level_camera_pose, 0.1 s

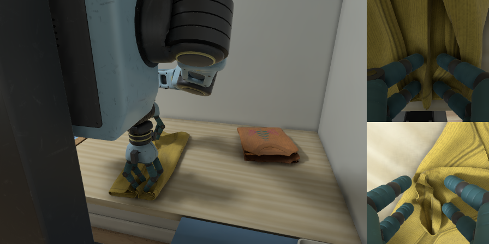R -137 426 914, -1 100 0, 95 1 31, 35, tips 19 -26 131, 19 26 131, -19 26 131, -19 -26 131. L -120 448 640, 0 100 0, 95 0 -30, 13, tips 19 17 131, 19 -12 130, -19 -16 131, -19 14 131. Base. Camera 465, -1 38 93, 100 2 0
R466606478499600500595501531035t500500500i500500500m500500500r500500500 L470612410500600500595500470013t500500500i500500500m500500500r500500500 B500500500

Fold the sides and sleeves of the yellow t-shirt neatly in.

R466604478499600500595501531036 L470612410500600501595500470013i500501500r500501500
